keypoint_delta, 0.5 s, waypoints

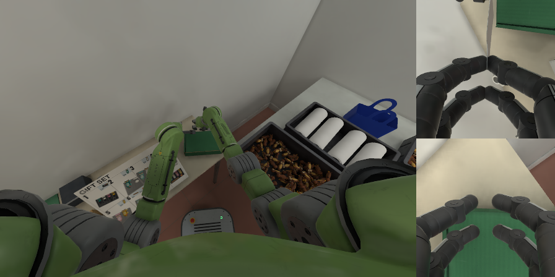R -63 738 554, -33 87 37, 94 32 11, 13, tips 18 -15 146, 18 14 146, -18 15 146, -18 -15 146. L -160 590 414, -12 77 63, 1 63 -78, 0, tips 19 6 146, 18 -4 146, -18 -5 146, -18 5 147. Base. Head -5 58. Camera 1657, 0 85 53, 100 0 0

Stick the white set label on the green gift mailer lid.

R428530508519486544528468562t500500500i500500500m500500500r500500500 L424504557496496504487495502t500484491i499520489m500523487r500478487 B500500500
